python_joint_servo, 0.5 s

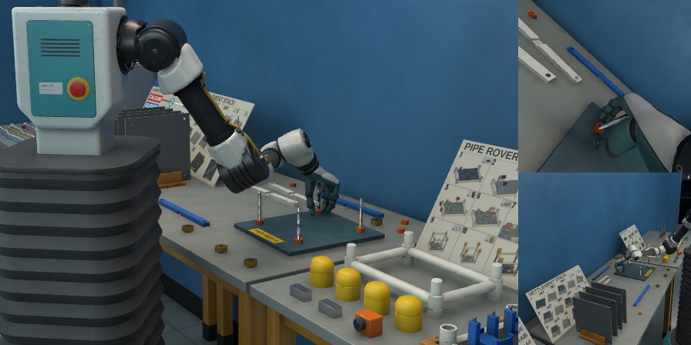R joints 10 30 79 3 -62 47, 467 -513 32, 0 0 -100, 70 -71 0, 32, tips 15 23 125, 24 70 125, 6 70 126, -10 41 61, -22 40 56. Torso joints 397. Base. Camera -1643 -586 615, 97 11 -22, 11 -99 0
arm.servo_j([0.167, 0.525, 1.381, 0.060, -1.080, 0.821])
arm.gripper.move(0.032)
arm.move_thumb(0.015, 0.023, 0.125)
arm.move_index(0.024, 0.070, 0.125)
arm.move_middle(0.006, 0.070, 0.126)
arm.move_ring(-0.010, 0.041, 0.061)
arm.move_little(-0.022, 0.040, 0.056)
torso.move(0.397)
base.move(0.000, 0.000, 0.000)

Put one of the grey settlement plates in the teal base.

arm.servo_j([0.159, 0.616, 1.569, 0.146, -1.260, 0.836])
arm.move_index(0.024, 0.071, 0.125)
arm.move_ring(-0.010, 0.041, 0.064)
arm.move_little(-0.021, 0.039, 0.058)
